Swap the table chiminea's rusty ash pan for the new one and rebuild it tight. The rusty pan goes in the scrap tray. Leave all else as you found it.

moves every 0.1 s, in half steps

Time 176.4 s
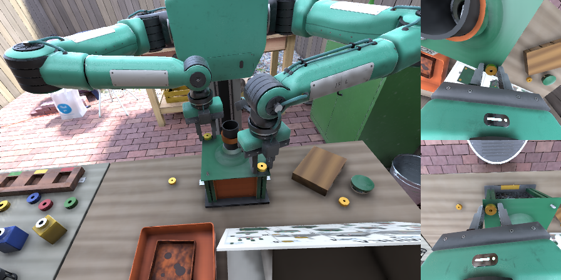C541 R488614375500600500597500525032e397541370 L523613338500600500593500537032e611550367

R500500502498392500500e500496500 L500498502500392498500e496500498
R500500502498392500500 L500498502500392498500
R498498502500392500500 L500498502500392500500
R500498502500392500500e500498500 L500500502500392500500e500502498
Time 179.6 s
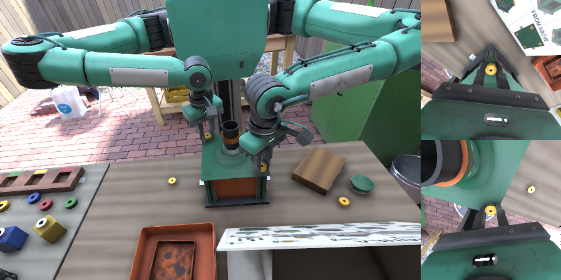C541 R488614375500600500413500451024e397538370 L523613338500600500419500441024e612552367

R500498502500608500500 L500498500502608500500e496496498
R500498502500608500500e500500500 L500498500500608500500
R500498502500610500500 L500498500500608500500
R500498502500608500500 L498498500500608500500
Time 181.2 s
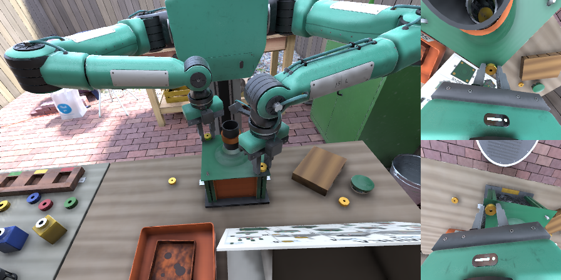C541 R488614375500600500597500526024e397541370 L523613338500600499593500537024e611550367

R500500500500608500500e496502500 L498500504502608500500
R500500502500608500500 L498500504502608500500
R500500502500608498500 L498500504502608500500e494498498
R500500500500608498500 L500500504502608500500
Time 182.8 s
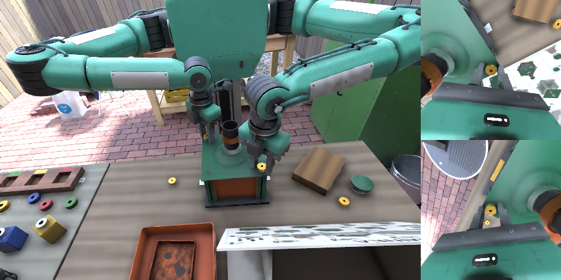C541 R488614375500600500564501423032e397542370 L523613338500600500573500431032e611550367

R500498502500392500500 L500498502500392500500
R500498502500392500500 L500498502500392498500e496500498
R500500502500392500500 L502498502500392498500
R500500502500392500500 L500498502498392500500
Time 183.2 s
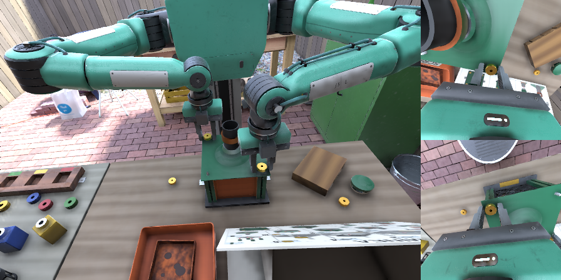C541 R488614375500600500600500504032e397541370 L523613338500600500599500517032e611550367

R500498502500392500500e502496500 L500500502498392500500e498502500
R500498502500394500500 L500498502500394500500
R500498502498392500500 L500498502500392500500
R500498502498392500500e500496500 L500498502500392500500e498502498
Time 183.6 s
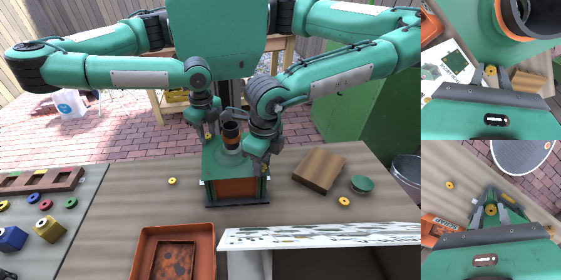C541 R488614375500600500572500569032e397541370 L523613338500600500563500577032e611551367

R500498502500392500500 L500498502500390498500
R500498502500390500500 L500498502500390498500
R500500502500392500500e500498500 L500498502500392500500e498502498
R500500502500392500500 L500498502500392500500
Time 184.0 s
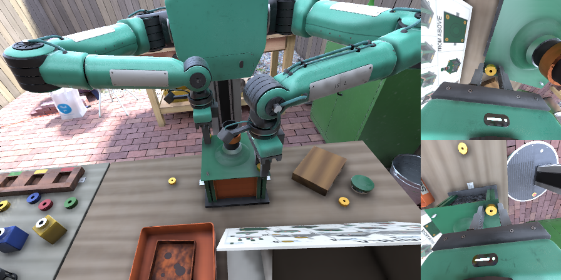C541 R488614375500600500498500600032e397540370 L523613338500600500486500599032e611551367

R502498502500390500500 L500498504500392500500
R500498502500392500500e502496500 L500498502498392500500e498504500
R500498502500392500500 L500500502498392500500
R500498502500392500500 L500500502500392500500e500504500
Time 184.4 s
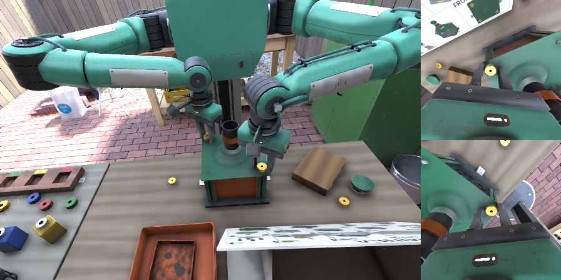C541 R488614375500600500419500558032e397539370 L523613338500600500412500548032e611551367

R500500504500392500500 L502500502500392500500
R500498502500392500500 L500498502500392500500e500502500
R500498502500392500500 L500498502500392500500
R500498502498392500500 L500498502500392500500
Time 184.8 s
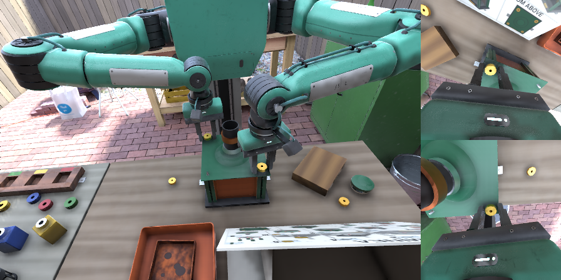C541 R488614375500600500402500480032e397539370 L523613338500600500405500468032e612552367

R500500502498392500500e502496500 L500498502500392500500e498502496
R500498502500392500500 L500498502500392500500
R500498502500392500500 L500496502500392500500
R500498502500394500500e502498500 L500498502500394498500e498504500
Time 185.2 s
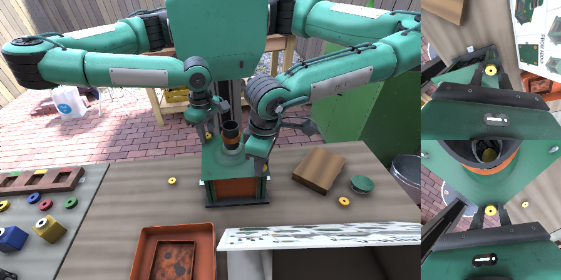C541 R488614375500600500448500415032e397538370 L523613338500600500459500409032e612553367

R500500502498400502500 L500498502498400498500
R500498502498436500500 L500498502498436500500
R500498502500478500500 L500498502500478500500
hold
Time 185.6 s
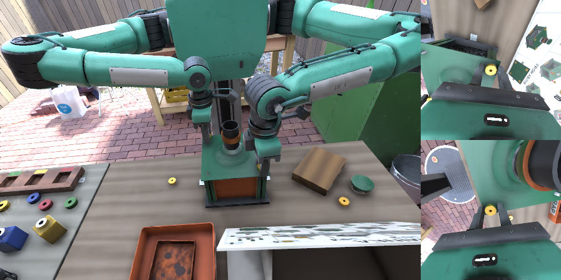C541 R488614375500600500494500400032e397538370 L523613338500600500506500400032e611553367

hold
R500498502500516500468 L500498502500516500467
R500498502500536500500 L500498504500536500500
R500500502500566500500 L500498502500566500500e502494500
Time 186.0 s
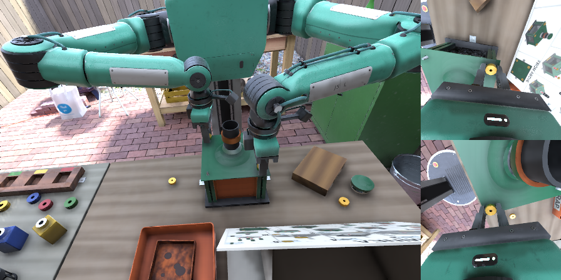C541 R488614375500600500481500402025e397538370 L523613338500600500493500400024e611553367

R500500502500594500500e500500500 L500498502500594500500
R500500502500608500500 L500498502500606502500
R500500502500608500500 L500498502500608502500
R500500502500608500500e500502500 L500498502500610500500e496496500
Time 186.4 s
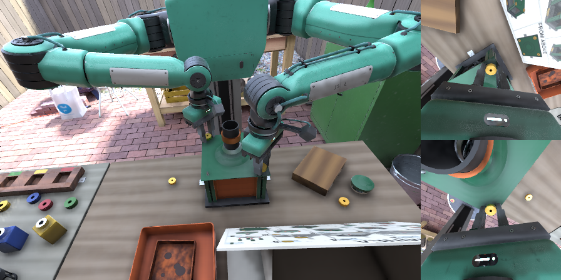C541 R488614375500600500418500442024e397539370 L523613338500600500426500432024e612553367

R500500502500608500500 L500500502500608500500
R500500502500610500500 L500500502500608500500
R500500502500608500500 L500500500502608500500e496498498
R500500502500608500500e498502500 L498500500502608500500
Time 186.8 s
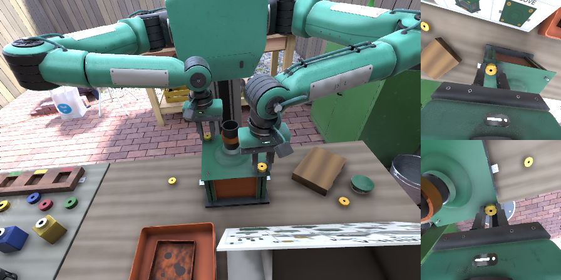C541 R488614375500600500402500520024e397539370 L523613338500600500400500508024e611552367

R500500502500608500500 L498500500500608502500
R500500502500608500500 L498500500500608502500
R500500502500608498500e500504500 L498500502500608502500e500498498
R500500502500610498500 L498500502500610502500
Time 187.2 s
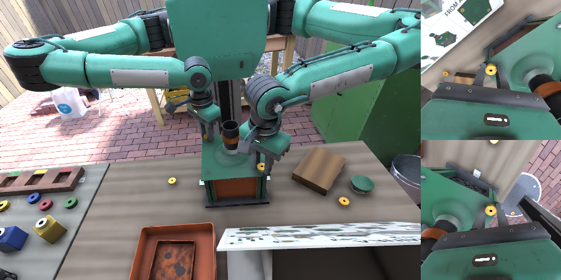C541 R488614375500600500449500586024e397539370 L523613338500600500438500579024e611551367

R500500502500608500500 L498500502502608500500
R500500502500608500500e500504500 L498500502502608500500e494500500
R500500502500608498500 L498500502502608502500
R500500500500608500500 L498500502502610502500
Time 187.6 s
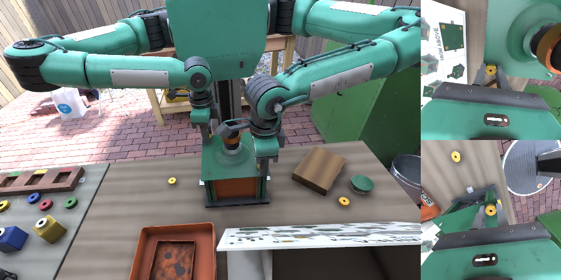C541 R488614375500600500528500596024e397540370 L523613338500600499516501599024e612551367

R500500500500608500500e498504500 L498500502502608500500e494498500
R500500500500610500500 L498500504502608500500
R500500502500608500500 L498500504502608500500
R500500502500608500500e498504500 L498500504502608500500e496500498
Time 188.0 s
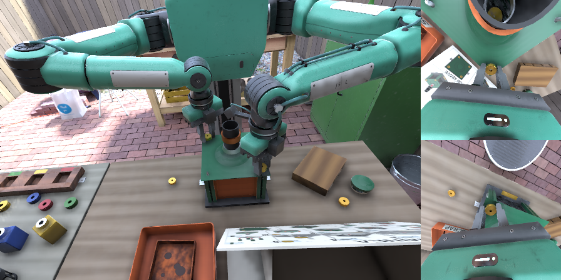C541 R488614375500600500584500554024e397541370 L523613338500600499577500564024e612550367

R500500502500608500500 L498500504502608500500
R500500502498608500500 L498500504502608500500
R500500500500608500500 L498500504502608500500e496498498
R500500502500608500500 L498500504500610500500
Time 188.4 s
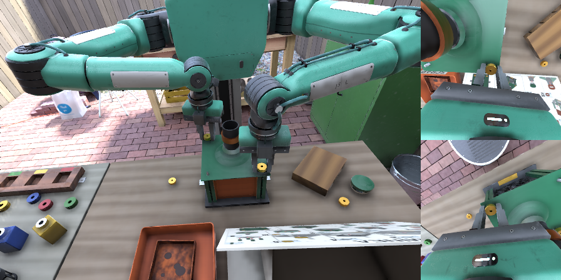C541 R488614375500600500593500465024e397542370 L523613338500600500597500476024e611550367

R500500500500608500500e500502500 L500500504500608500500
R500500500500610500500 L500500504500608500500
R500500500500600500500 L500500504502600500500
R500500502500562500500 L500500504500562500500e496496498
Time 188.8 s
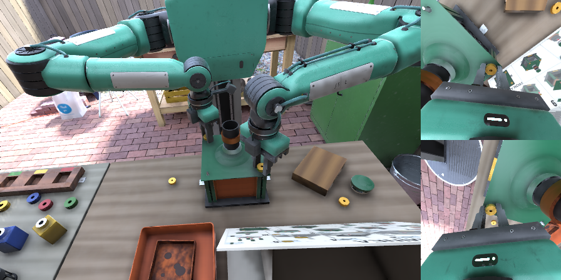C541 R488614375500600500540500408024e396543370 L523614338500600500551500414024e611550367

L500500504500522500500
hold
hold
R500500502500484500510 L500500504500484500510
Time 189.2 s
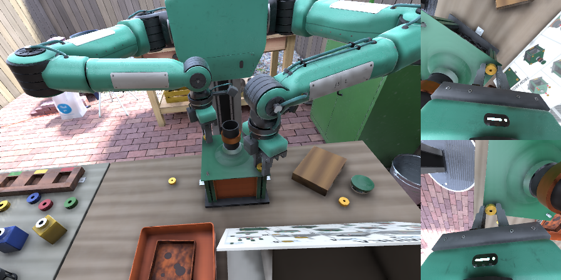C541 R488614375500600500531500405024e396543370 L523614338500600500542500409024e611549367

R500500502500464500508 L500500504500464500508
R500500500500434500500e500494500 L500500502500432500500
R500498502498406500500 L500498502500406500500
R500498502498394500500 L500498502500394500500e496502498
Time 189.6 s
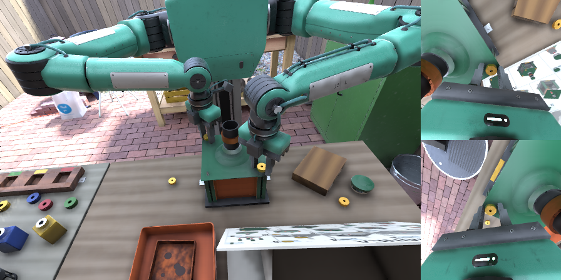C541 R488615375500600500571500430032e397542370 L523614338500600500579500439032e611550367

R500498502500392500500 L500498502500392500500
R500498502500392500500e500494500 L500498502500390500500
R502498502500392500500 L502498502500392498500
R502498502500392500500 L502498502500394498500
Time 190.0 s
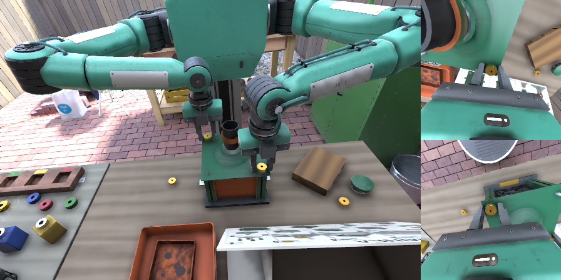C541 R488615375500600500600500494032e397541370 L523614338500600500600500507032e611550367

R500500502500392500500e500498500 L500498502498392500500e498500498
R498500502500392500500 L500498502498392500500
R500498504500392500500 L500498502500392500500
R500498502500392500500e500496500 L500498502500392500500e496502498
